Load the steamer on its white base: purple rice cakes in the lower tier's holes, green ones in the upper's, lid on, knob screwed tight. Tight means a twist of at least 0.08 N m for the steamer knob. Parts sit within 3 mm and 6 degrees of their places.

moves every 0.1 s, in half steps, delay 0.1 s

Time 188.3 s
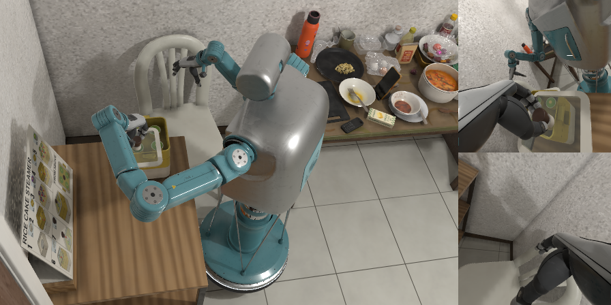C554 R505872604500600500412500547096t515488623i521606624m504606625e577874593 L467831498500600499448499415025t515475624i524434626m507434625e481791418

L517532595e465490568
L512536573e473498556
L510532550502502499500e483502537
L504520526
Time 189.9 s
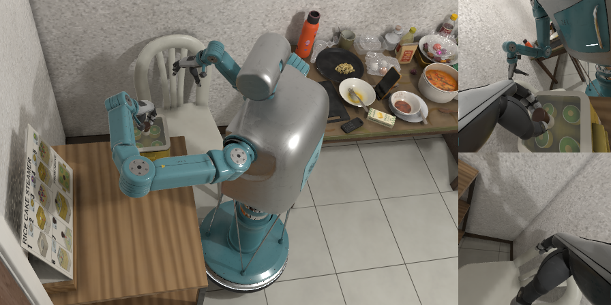C554 R505872604500600500412500547096t515488623i521606624m504606625e578873593 L471844518501600500448500415025t515475624i524434626m507434625e474792431

L500508500
L500504500
Lt503481495
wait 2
L500500500501500502500
L500500500501502502500
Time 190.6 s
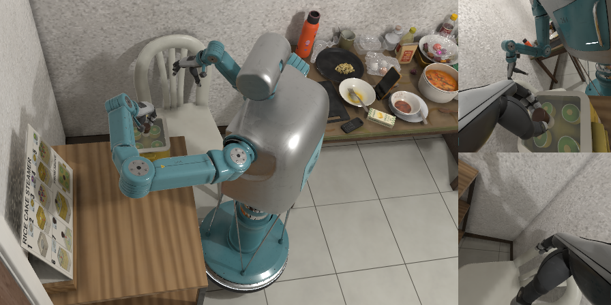C554 R505872604500600500412500547096t515488623i521606624m504606625e578873593 L471845518501600500448500415025t516475624i524434626m507434625e474793431

L500500500501508502500
L500500500500516500500
L502500499500522500500
L502500499500522500500
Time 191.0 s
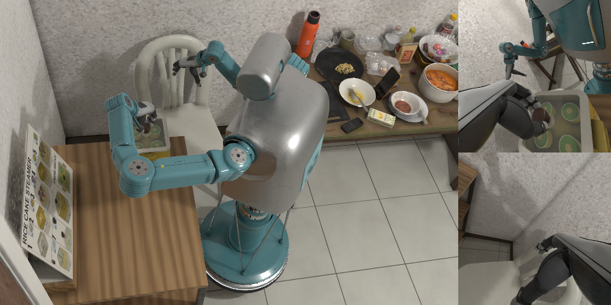C554 R505872604500600500412500547096t515488623i521606624m504606625e578873593 L471845518500600500443500418025t517475624i524434626m507435625e474793432

L502500499500514500500
hold
hold
L500500500t498481495m499507497
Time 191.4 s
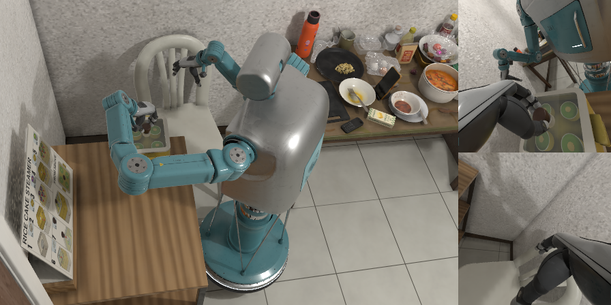C554 R505872604500600500412500547096t515488623i521606624m504606625e578873593 L471845518500600500435500424025t518475624i524434626m506435625e473794434

L500502500t499490498i499505499m500504499
L500502500500498500500t501500500i500501500m501500500
L500500500t500501500i500499500m501499500
Lt500501500i500498500m500498500
L500500500500502500500t500502500i500498500m500498500
L500498500t500502500i500497500m500497500
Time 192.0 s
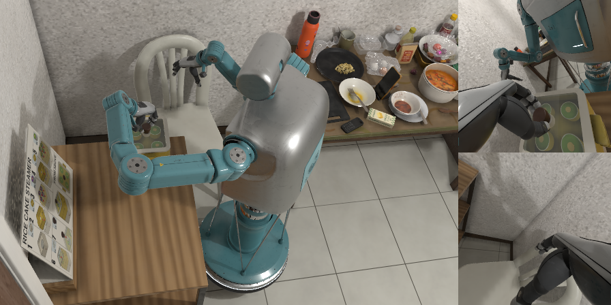C554 R505872604500600500412500547096t515488623i521606624m504606625e578873593 L471845518500600500435500424030t519477625i524432626m507433625e473794434

L502484499500494500500t498508500i500491500m500489500
Re498500501 L505462496500482500500t497512500i500487500m500485500e512476482
L515440485500474500500t497516500i500483500m500482500e521468466
L534428471500472500500i500487500m500487500e531466449
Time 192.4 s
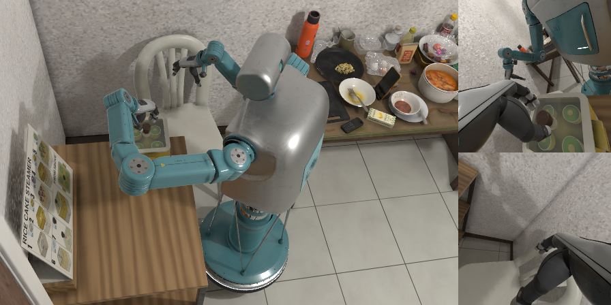C554 R505872604500600500412500547096t515488623i521606624m504606625e578874593 L473838517500600500444500417055t516489625i524419626m507418625e475790430

L554432457500470500500e538478435
L567446447500470500500e544494424
L564466446500472500500e544506428
L554484457499474498500e537510444
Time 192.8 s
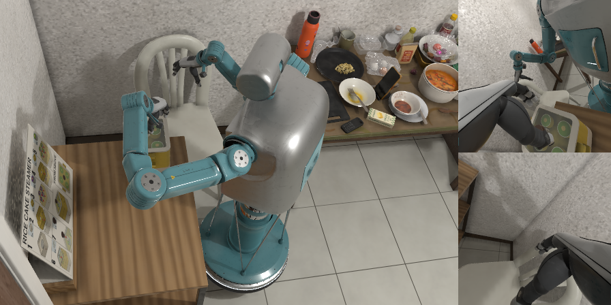C554 R505872604500600500412500547096t515488623i521606624m504606625e578874593 L484827508499600500461500408069t516495625i524411626m507411625e482787419

L536494472499480498500e527508461
L518498486499488498500
L506500493
hold
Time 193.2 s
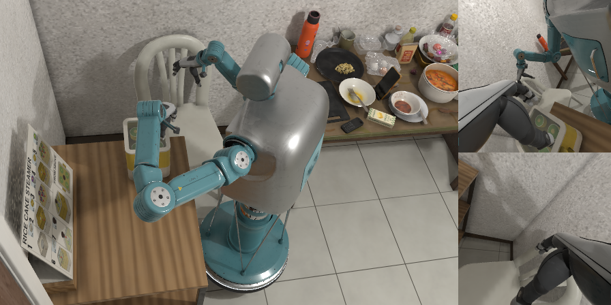C554 R505872604500600500412500547096t515488623i521606624m504606625e578874593 L490825502500600500473500404070t515496625i524411626m507411625e488789410

hold
hold
hold
hold
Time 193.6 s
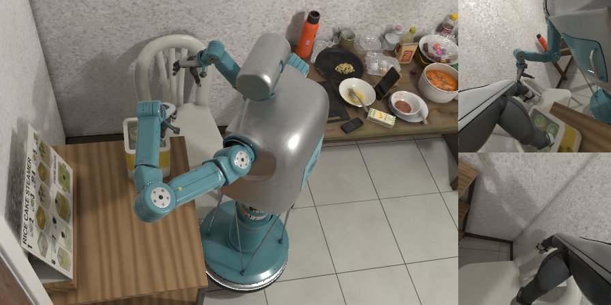C554 R505872604500600500412500547096t515488623i521606624m504606625e578874593 L490826502500600500473500404070t515496625i524411626m507411625e488789410

hold
hold
hold
hold
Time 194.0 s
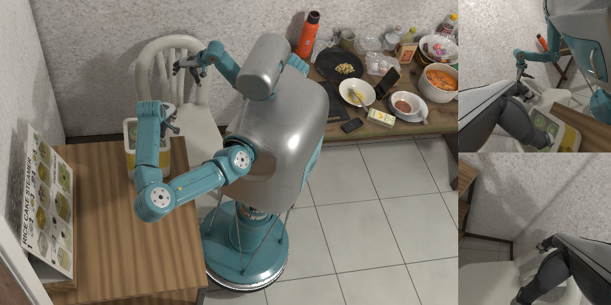C554 R505872604500600500412500547096t515488623i521606624m504606625e578874593 L490826502500600500473500404070t515496625i524411626m507411625e488789410

done
